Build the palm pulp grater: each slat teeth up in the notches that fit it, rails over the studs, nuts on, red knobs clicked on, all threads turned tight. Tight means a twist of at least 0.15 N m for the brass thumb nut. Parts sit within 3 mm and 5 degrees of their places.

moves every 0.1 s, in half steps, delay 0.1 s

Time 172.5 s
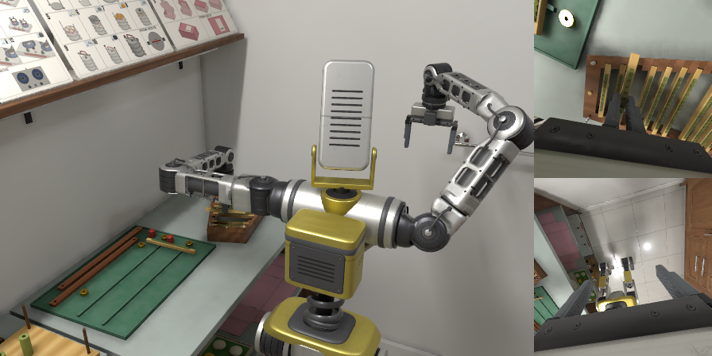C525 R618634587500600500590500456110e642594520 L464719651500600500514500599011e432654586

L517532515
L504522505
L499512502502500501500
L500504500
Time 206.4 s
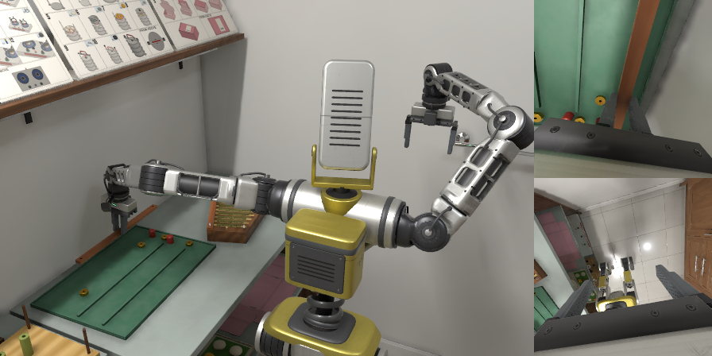C525 R618634587500600500590500456110e642594520 L378716613489599504409488539021e426641556

L598500554
L599500552499498497500
L597502551499498497500
L596502553499498497500
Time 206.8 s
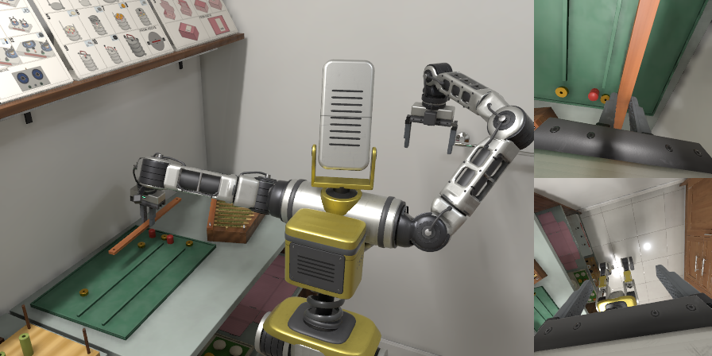C525 R618634587500600500590500456110e642594520 L403716626490599504408489537021e427637559

L598500554499498497500
L597500551501496498500
L597500551
L596500553498498499500
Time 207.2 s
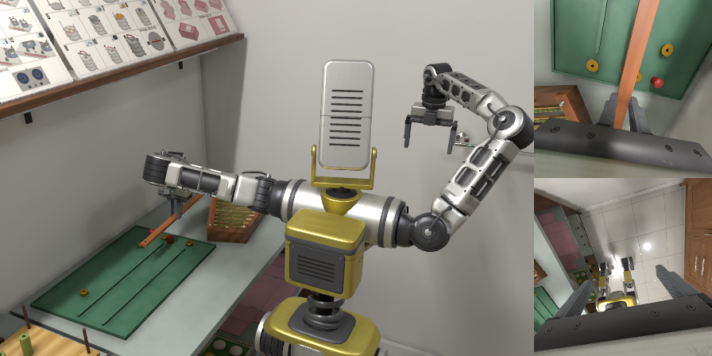C525 R618634587500600500590500456110e642594520 L421716637491600504407490535021e427639566

L596500553498498499500
L597500551501496498500
L597500551
L596500553501498498500
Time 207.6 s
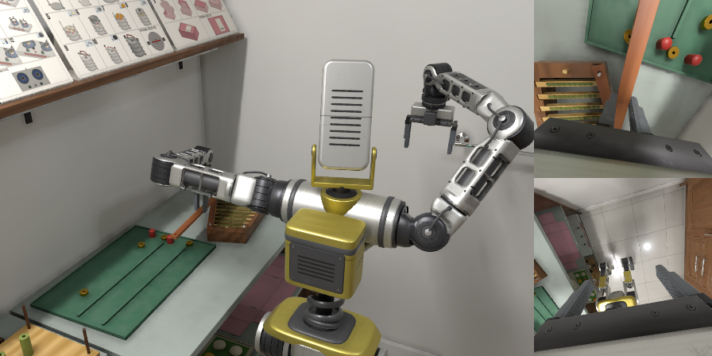C525 R618634587500600500590500456110e642594520 L446716649491600503406491533021e430647582

L596500553499498497500
L596500553
L596500553500498500500
L596500553
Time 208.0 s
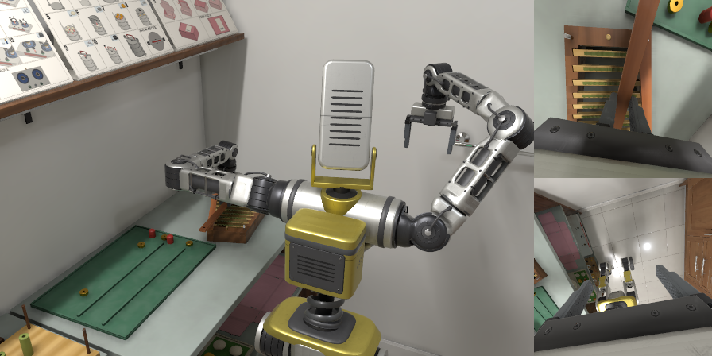C525 R618634587500600500590500456110e642594520 L464716660493600502406492532021e436656594

L596500550500498500500e562532568
L592504548501498498500
L578506542
L560512532
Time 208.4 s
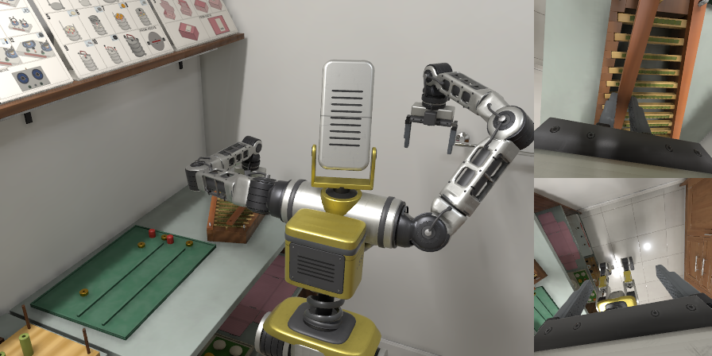C525 R618634587500600500590500456110e642594520 L485716671493600502405492530021e450664609

L537514520
L515516509
L503510502
hold
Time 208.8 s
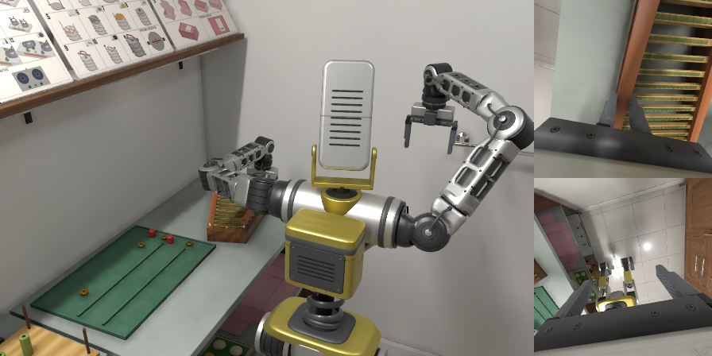C525 R618634587500600500590500456110e642594520 L494719676493600502405492530021e458667615

hold
hold
L500500500
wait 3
L499502502
L499506502
L500508500
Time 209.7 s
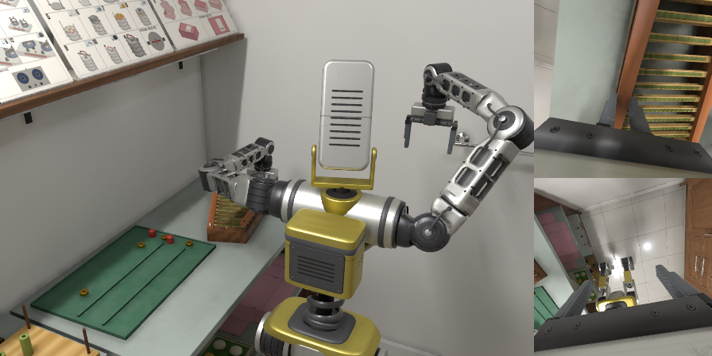C525 R618634587500600500590500456110e642594520 L494720676493600502405493530021e458667615

L500510500
L500510500
L498510499
L498510499
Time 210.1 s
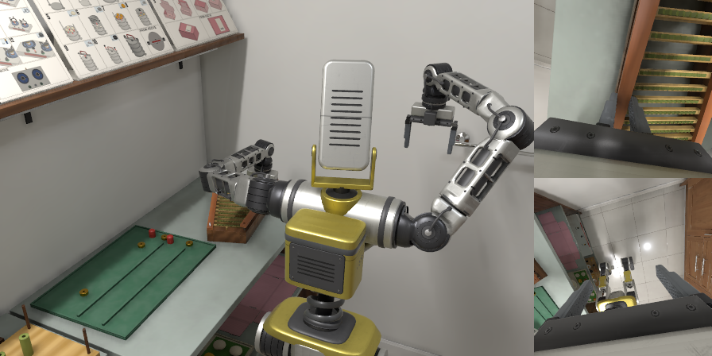C525 R618634587500600500590500456110e642594520 L494722676493600502405493530021e458668615

L500510500
L502510501
L502508501
L500508500
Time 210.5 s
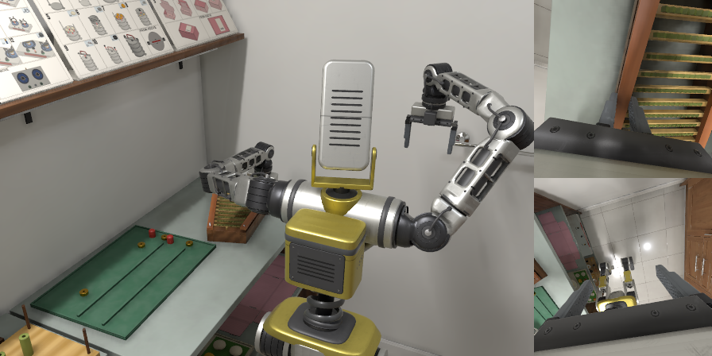C525 R618634587500600500590500456110e642594520 L494724676493600502405493530021e458668614

L500510500
L500510500
L500508500
hold
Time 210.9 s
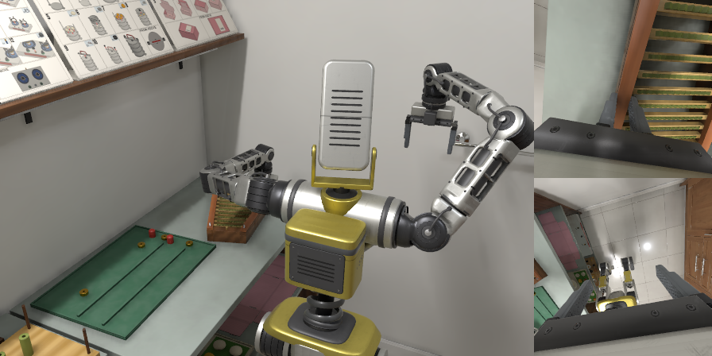C525 R618634587500600500590500456110e642594520 L494726676493600502405493530021e458669614

hold
L500500500500500500510
L500500500500500500509
hold
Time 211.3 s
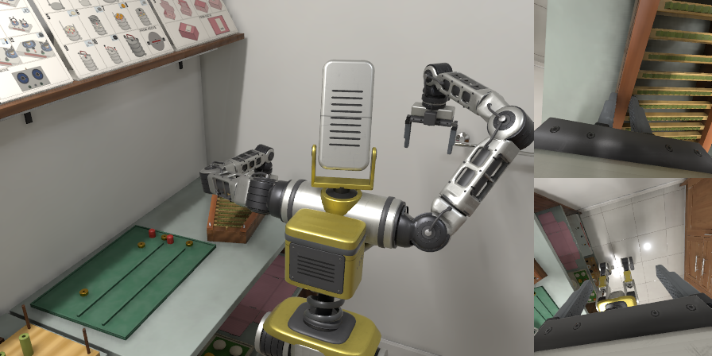C525 R618634587500600500590500456110e642594520 L494727676493600502405493530031e458669614

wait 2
L500490500
L498478499500500500508
L489462491
L477456479500498500500
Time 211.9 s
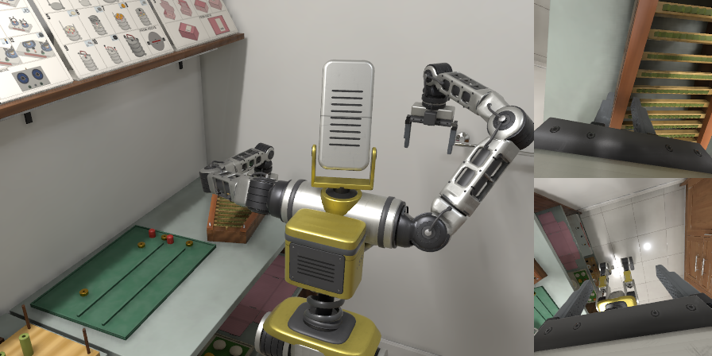C525 R618634587500600500590500456110e642594520 L494723676493600502405493530038e457668614

L455462462500490500500
L435474445499484497500
L425486434498480496500
L425494431499478497500
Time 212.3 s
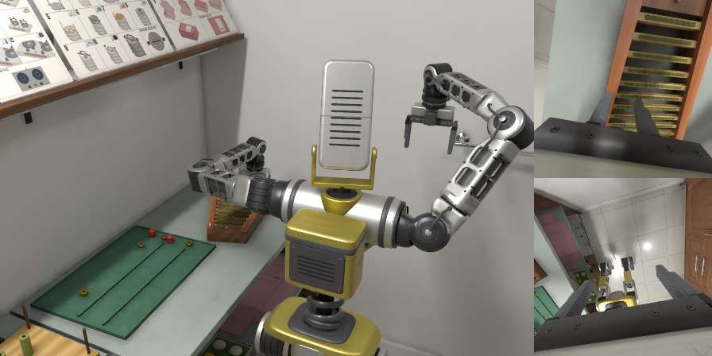C525 R618634587500600500590500456110e642594520 L485716668493600502403493524038e448664607

L425498431499476497500
L423500433498474496500
L423500433498474496500
L423500433499474497500
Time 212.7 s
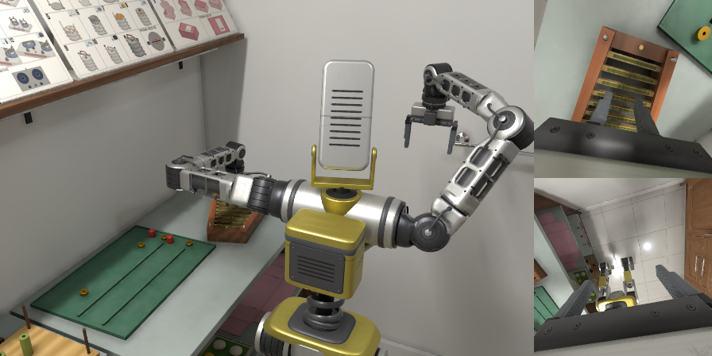C525 R618634587500600500590500456110e642594520 L466716651496600501400496503038e432650586

L423500433499472497500e475448422
L423500433499474497500e480456420
L425502434500476496500
L425508434499476497500
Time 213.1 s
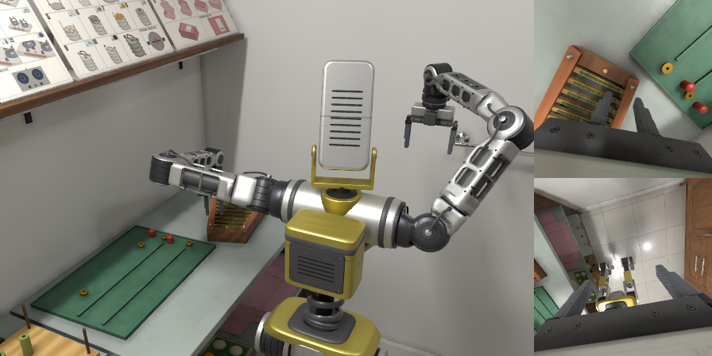C525 R618634587500600500590500456110e642594520 L451716638498600500401498485038e428641573

L429518436499478497500
L437530446501484498500
L454540461500490500500
L472544476500494500500
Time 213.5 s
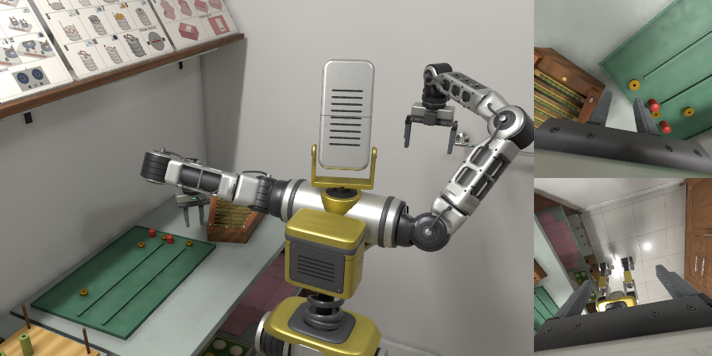C525 R618634587500600500590500456110e642594520 L436720625500600500405500470038e427634560

L487536490
L497524498
hold
L500502500
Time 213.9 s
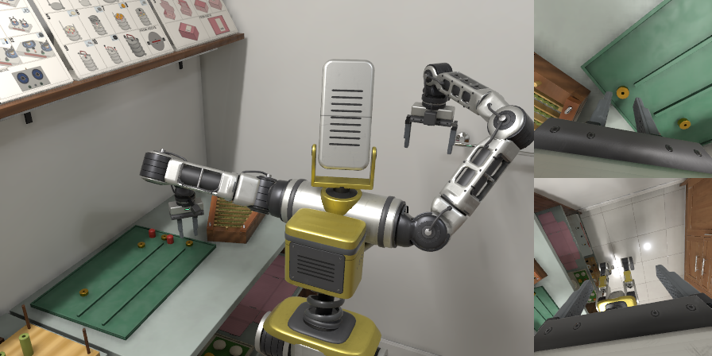C525 R618634587500600500590500456110e642594520 L432727621500600500406500467038e427635560

hold
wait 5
L502498501
hold
L500500500
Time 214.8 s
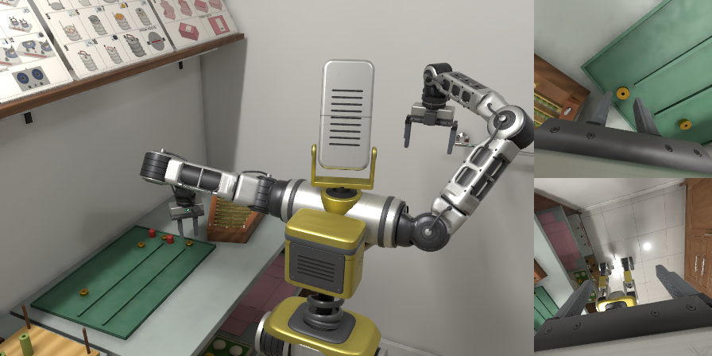C525 R618634587500600500590500456110e642594520 L432727622500600500405500467038e427635560

hold
L499502502
L501510503
L501518503
L502526501
L500530500
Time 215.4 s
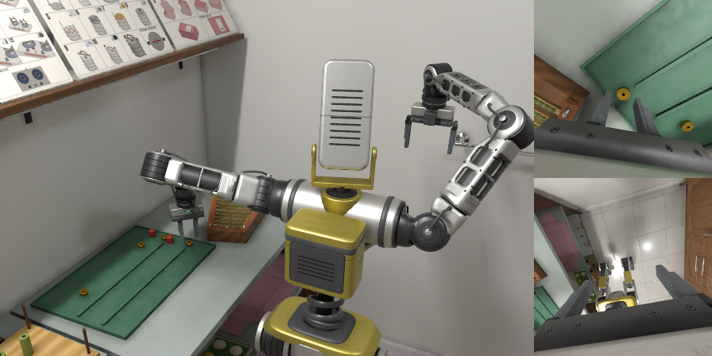C525 R618634587500600500590500456110e642594520 L432730622500600500405500467038e427636562

L500528500
L500520500
hold
L500502500
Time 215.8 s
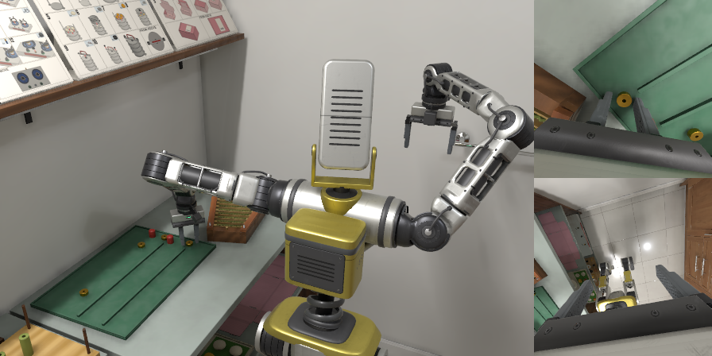C525 R618634587500600500590500456110e642594520 L432735622500600500406500467038e427637564

L500500500500500500462
hold
hold
hold
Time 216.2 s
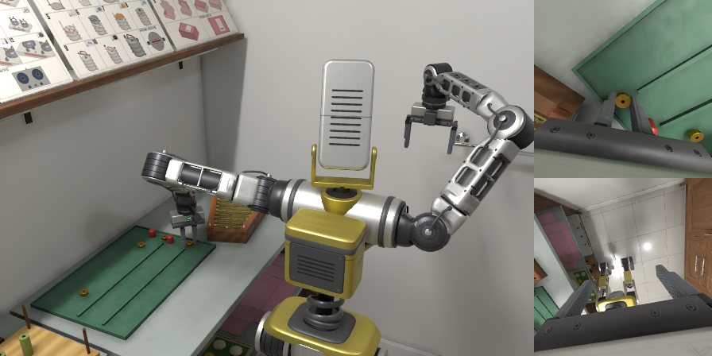C525 R618634587500600500590500456110e642594520 L432735622500600500406500467024e427637564

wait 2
L500488500
L500474500
L502456501e499496478
L508442502500494500500e500490472
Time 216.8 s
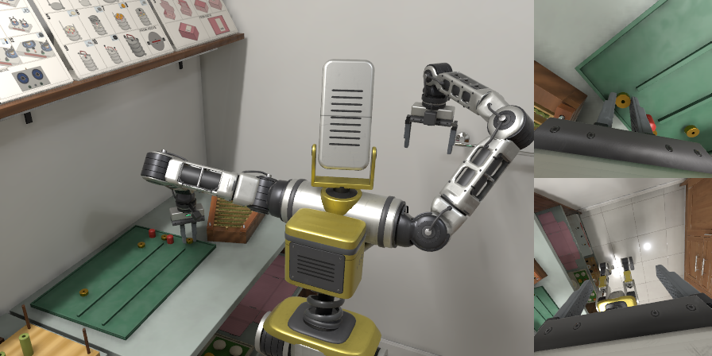C525 R618634587500600500590500456110e642594520 L432732622500600500405500467024e427636563

L523428504500470500500
L541424506498448499500
L557438511498438499500
L566458514500434500500
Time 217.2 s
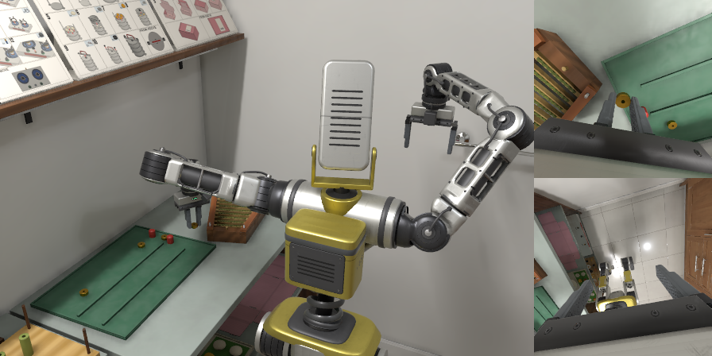C525 R618634587500600500590500456110e642594520 L440715624500600500421500438024e428632558

L572478515500432500500
L574488516501432498500
L576496517501432498500
L579500517500432500500e499526544
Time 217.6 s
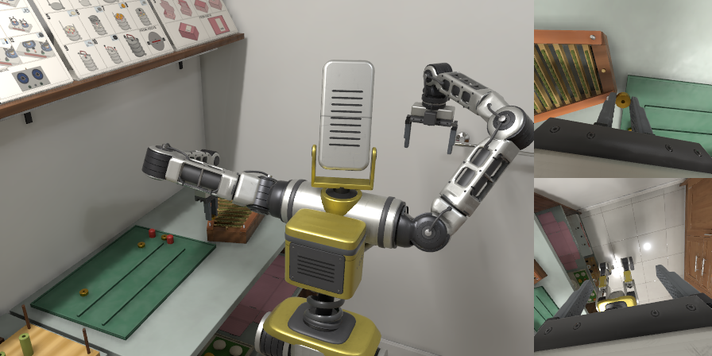C525 R618634587500600500590500456110e642594520 L455711627500600500456500410024e428632563

L585500518500434500500
L586498519501440498500
L577500516501458498500
L563502512501478498500
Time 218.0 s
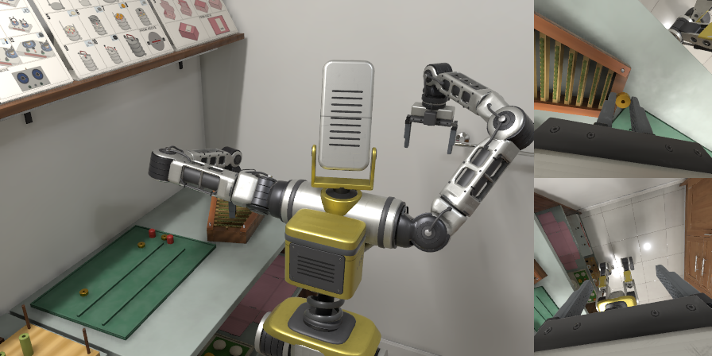C525 R618634587500600500590500456110e642594520 L475711631500600500503500400024e429641577

L540504508
L519506504500498500500
L506504501
L502502501
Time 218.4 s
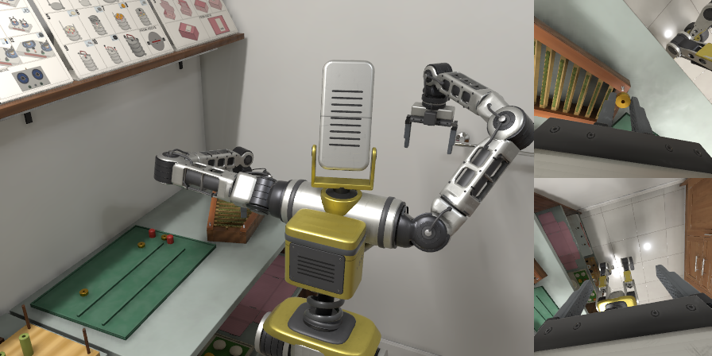C525 R618634587500600500590500456110e642594520 L480712632500600500507500400024e430644581

hold
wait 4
L497508501
L497516501
L497526501
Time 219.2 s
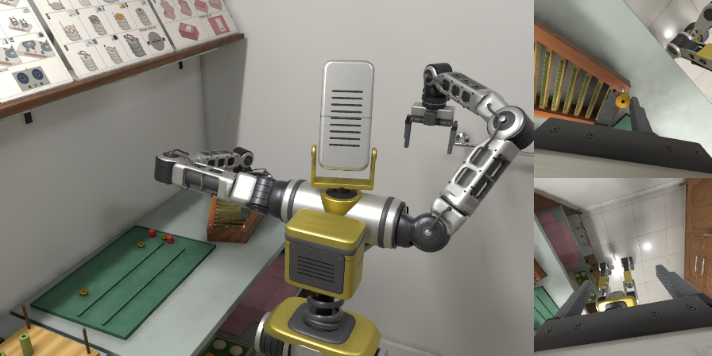C525 R618634587500600500590500456110e642594520 L480714632500600500507500400024e431645581

L498530499
L500524500
L502516501
L500508500
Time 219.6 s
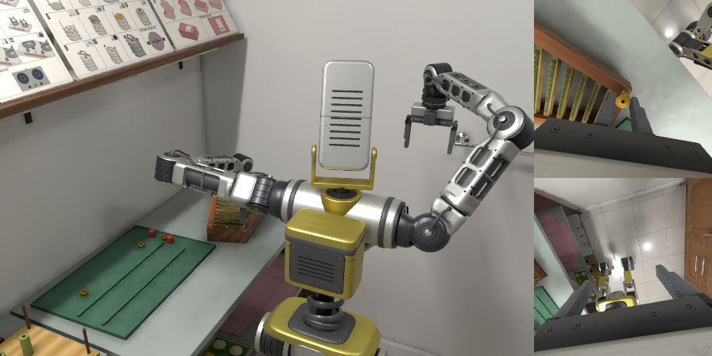C525 R618634587500600500590500456110e642594520 L480719632500600500507500400024e431645582

hold
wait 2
L500500500
L500502500
L500506500
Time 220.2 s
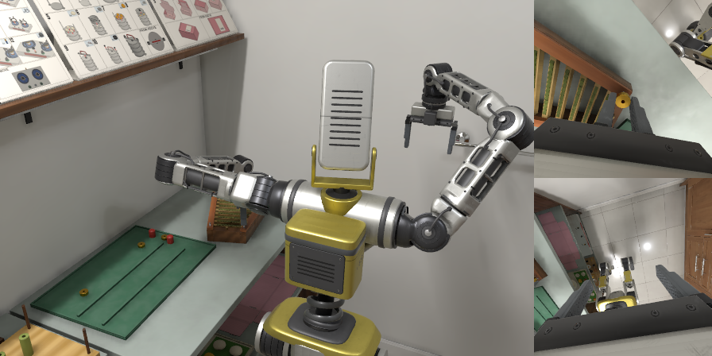C525 R618634587500600500590500456110e642594520 L480720632500600500507500400024e431645583

L500508500
L500510500
L500512500
L499510502
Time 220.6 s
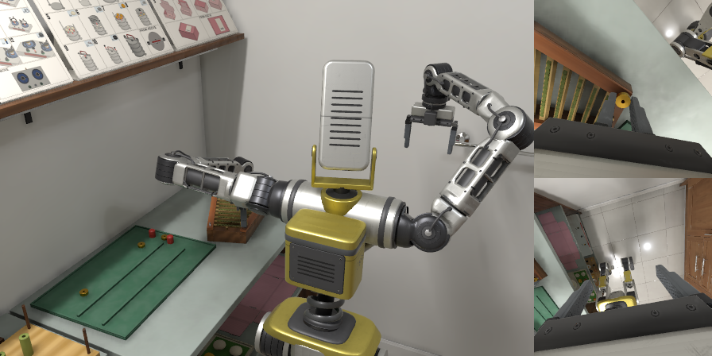C525 R618634587500600500590500456110e642594520 L480722632500600500506500400024e431646583

L499508502
L499508502
hold
hold
L499504502500544500500
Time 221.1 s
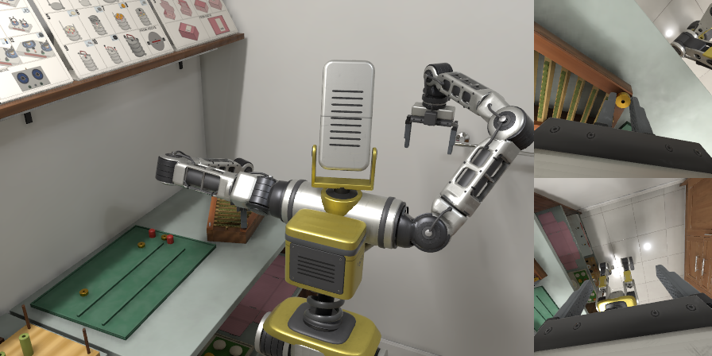C525 R618634587500600500590500456110e642594520 L480722632500600500507500400024e431646583

L499500502500590500500
L499500502500606500500
L499500502500606500500
L499500502500608500500
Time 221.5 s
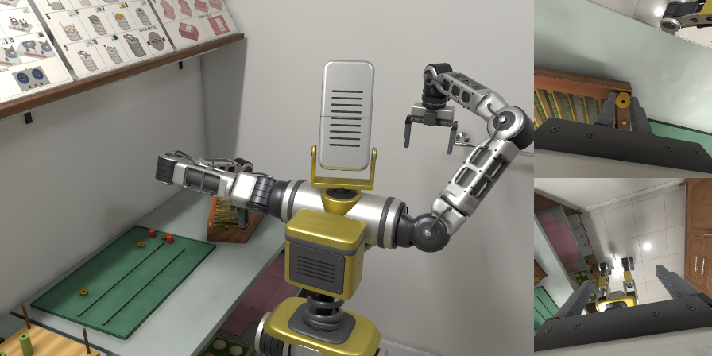C525 R618634587500600500590500456110e642595520 L480722632500600500455500411024e431646583

L499500502500608500500
L499500502500606500500
L499500502502606501500
L499500502502608501500
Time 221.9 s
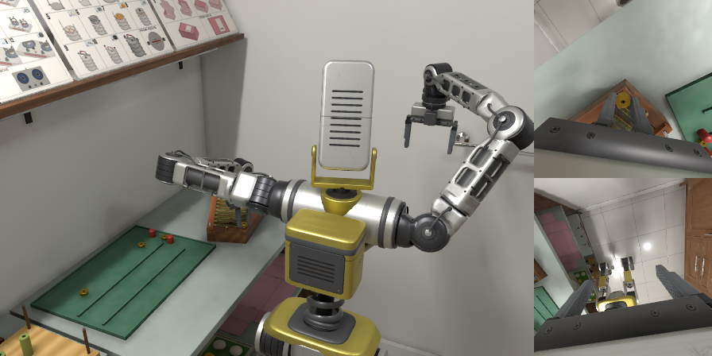C525 R618634587500600500590500456110e642594520 L480722632500600500404500471024e431646583

L499500502500608500500
L499500502500606500500
L499500502502606501500e500504500
L499500502502606501500
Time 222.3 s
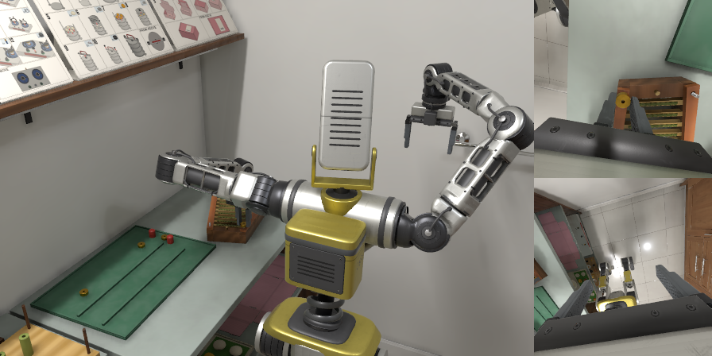C525 R618634587500600500590500456110e642594520 L480723632501600500418501558024e431646583

L499500502502608501500
L499500502502608501500
L499500502502606501500
L499500502502606501500
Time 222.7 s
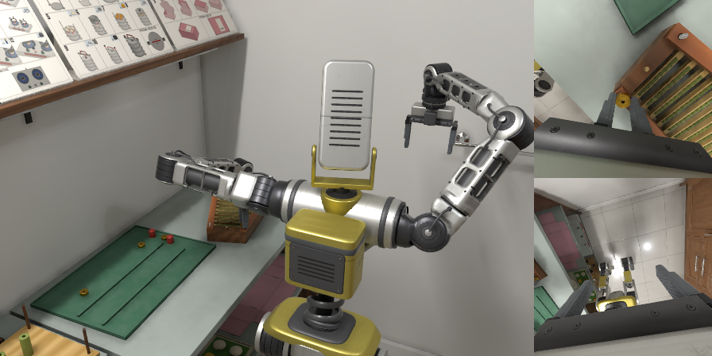C525 R618634587500600500590500456110e642594520 L480723632500600500476500597024e431646583

L499500502502608501500
L499500502502608501500
L499500502502606501500
L499500502502606501500
